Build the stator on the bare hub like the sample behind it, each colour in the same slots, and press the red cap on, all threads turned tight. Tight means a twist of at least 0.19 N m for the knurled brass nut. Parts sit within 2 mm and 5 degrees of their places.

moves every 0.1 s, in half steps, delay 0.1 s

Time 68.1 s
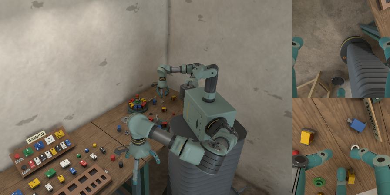C533 R525762658500600500515500599038t500473647i523513647m477514647e594697645 L491694412500600500426500567142t500582647i571459647m429459647e555652386

B490486553
B493490537
B496495519
hold
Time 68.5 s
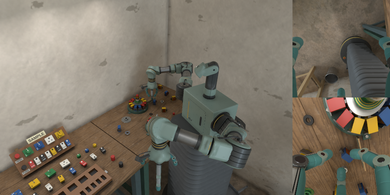C533 R505762654500600500500500600038t500473647i523513647m477514647e575697652 L509694406500600500416500555142t500582647i571459647m429459647e576652390

hold
hold
hold
hold
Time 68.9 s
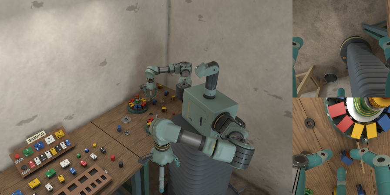C533 R504762653500600500499500600038t500473647i523513647m477514647e574697652 L511695404500600501416500554142t500582647i571459647m429459647e578652390

hold
hold
hold
hold
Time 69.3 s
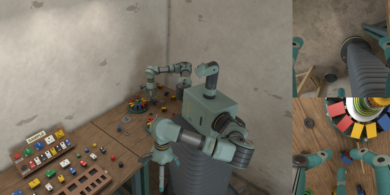C533 R504762653500600500499500600038t500473647i523513647m477514647e574697652 L511694405500600500416500554142t500582647i571459647m429459647e578652390

R503480502500506500500
R506466509502516501500
R513458530502546501500
R519462552504580501500e515504496
R526474572505614504500e518516496
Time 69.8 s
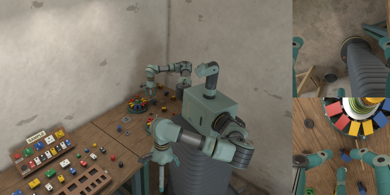C533 R504758654500600500506500600038t500473647i523513647m477514647e575695652 L511694405500600500416500554142t500582647i571459647m429459647e578652390

R529486584506636505500e519532494
R532498591507646508500e514538495
R532502594508650509500e512542494
R531506596507652510500e506544495
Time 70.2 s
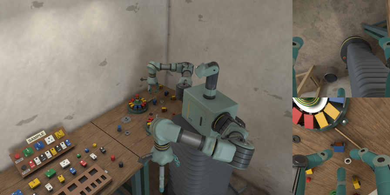C533 R508756666499600503565498576038t500473647i523513647m477514647e578699651 L511694405500600500416500554142t500582647i571459647m429459647e578652390

R533508597507652510500e501542496
R532510594508652513500e497532498
R532510594506652515500e496518499
R532512594507652518500e494506501
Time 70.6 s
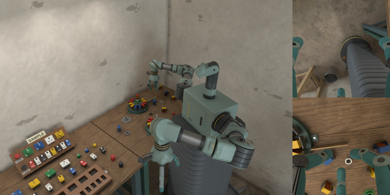C533 R512757681498600508600501507038t500473647i523513647m477514647e578705651 L511694405500600500416500554142t500582647i571459647m429459647e578652390

R534512595506652519500e490500503
R533512597506652522500e488500503
R533512597506652522500e479504504
R531514596506652525500e476506505
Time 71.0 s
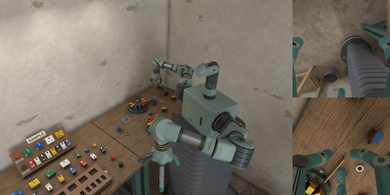C533 R516759696497599513574510433038t500473647i523513647m477514647e577706651 L511694405500600500416500554142t500582647i571459647m429459647e578652390

R532514594505652526500e471508506
R532516594504650528500e468508503
R533516592504648531500e458508509
R530516587504638528500e455506504
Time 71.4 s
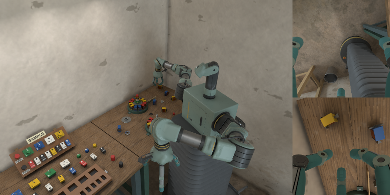C533 R521762711497598517502517402038t500473647i523513647m477514647e573707652 L511694405500600500416500554142t500582647i571459647m429459647e578652390

R527514578504624528500
R524514565503606522500
R520514553503586520500e456500505
R516516539502564514500e460502503
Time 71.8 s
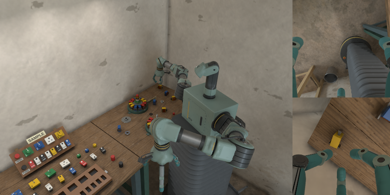C533 R525765724496598522437514424038t500473647i523513647m477514647e566708652 L511694405500600500416500554142t500582647i571459647m429459647e578652390

R511518526502542511500
R506514515502524507500
hold
hold
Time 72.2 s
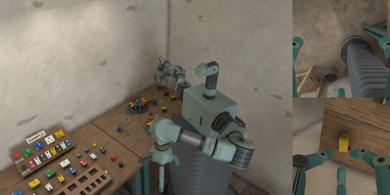C533 R526768729496597523417509445038t500473647i523513647m477514647e561708653 L511694405500600500416500554142t500582647i571459647m429459647e578652390

hold
hold
R502504497t500501500i499500500m501499500
R504514498
R504528498
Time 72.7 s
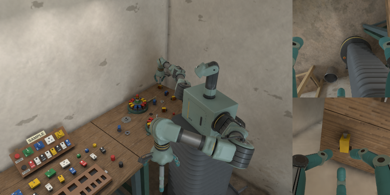C533 R526768730496597524416509447037t500474647i523513647m477514647e561709653 L511694405500600500416500554142t500582647i571459647m429459647e578652390

R504540498
R503544500
R503542500500498500500
R501532498
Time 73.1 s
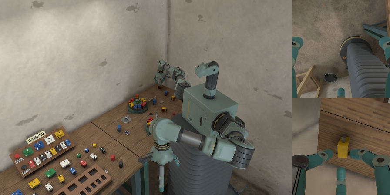C533 R527774729496597524416509447036t500474647i523513647m478513647e560712652 L511694405500600500416500554142t500582647i571459647m429459647e578652390

R501520498t500505500i496498500m504498500
R501510498499502502500t500506500i496497500
Rt500506500i496497500m504497500
R503500500t500506500i495497500m504497500
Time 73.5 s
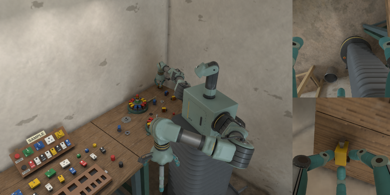C533 R527778729496597524416509446029t500478647i520512647m480512647e559714652 L511694405500600500416500554142t500582647i571459647m429459647e578652390

R503498500500502500500t500501500i495497500m505497500
Ri500500499m505498500
Rt500504498i498498498m502499499
Rt500509497i492495497m506497497
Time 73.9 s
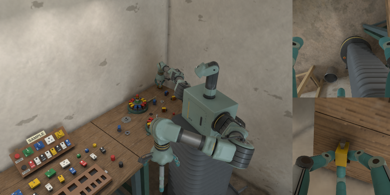C533 R527779730496597524415509447023t500480648i518511647m484509647e558714652 L511694405500600500416500554142t500582647i571459647m429459647e578652390

Rt500511496i488492495m509495495
hold
Rm508494495
R501494498
